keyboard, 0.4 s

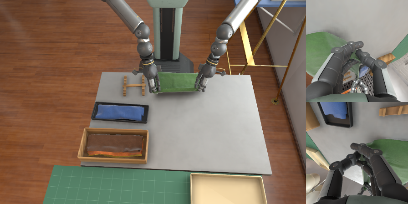R -26 995 722, 18 88 -43, 5 43 90, 0, tips 0 0 143, 23 -5 144, 0 12 151, -23 -2 145. L 222 1008 735, -32 86 -40, -5 -44 -90, 0, tips 0 5 144, 23 5 144, 0 -8 150, -23 2 144. Base. Camera 1870, -3 84 54, 100 4 0

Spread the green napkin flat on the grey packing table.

R> d1 f12 w8 k3 L> d2 f13 w13 k3 q1 l1
